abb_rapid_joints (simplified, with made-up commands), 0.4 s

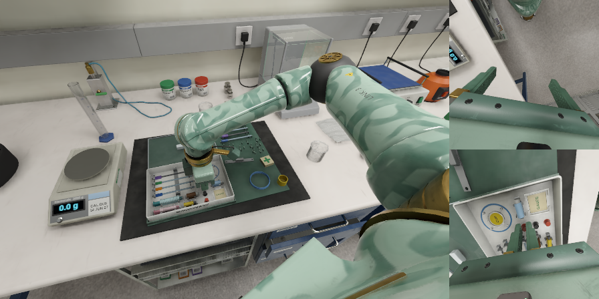R joints 96 38 -107 111 106 -87 28, 437 -156 34, 0 0 -100, -95 30 0, 10. L joints 147 86 -120 128 -122 128 -148, 342 382 237, 0 -1 -100, -57 82 0, 110. Torso joints 298. Base. Camera 149 -43 507, 57 -37 -73, -54 -84 0
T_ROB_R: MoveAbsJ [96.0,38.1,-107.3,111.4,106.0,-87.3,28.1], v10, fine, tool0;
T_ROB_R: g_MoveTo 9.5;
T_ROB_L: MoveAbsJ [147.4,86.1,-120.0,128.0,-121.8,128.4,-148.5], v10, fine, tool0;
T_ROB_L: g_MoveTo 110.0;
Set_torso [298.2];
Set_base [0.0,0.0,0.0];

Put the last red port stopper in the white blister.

T_ROB_R: MoveAbsJ [95.8,38.2,-107.1,110.9,106.4,-87.1,27.3], v10, fine, tool0;
T_ROB_R: g_MoveTo 19.5;
